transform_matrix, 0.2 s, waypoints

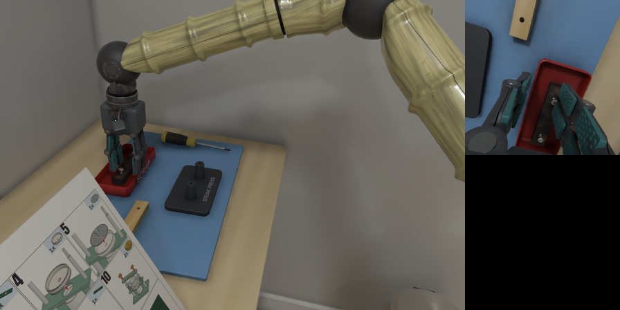R 874 -320 883, 1 1 -100, 94 33 1, 42. Base. Camera 346 209 1360, 38 -76 -53, -88 -48 7
matrix: -0.329 0.944 0.009 0.874 0.944 0.329 0.009 -0.320 0.005 0.011 -1.000 0.883; gripper: 0.042
base: 0.000 0.000 0.000

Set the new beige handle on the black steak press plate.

matrix: -0.330 0.944 0.003 0.836 0.944 0.330 0.012 -0.278 0.010 0.007 -1.000 0.883
